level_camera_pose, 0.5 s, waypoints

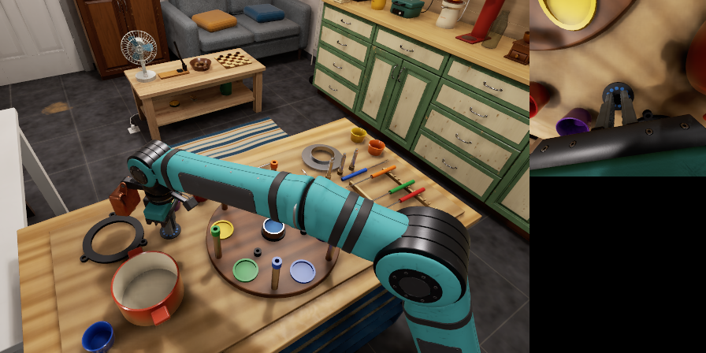R -231 689 536, 0 100 0, -19 0 -98, 12. Camera 726, 2 68 73, 100 -3 0
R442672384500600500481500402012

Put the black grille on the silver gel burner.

R458662384500600500481500402000
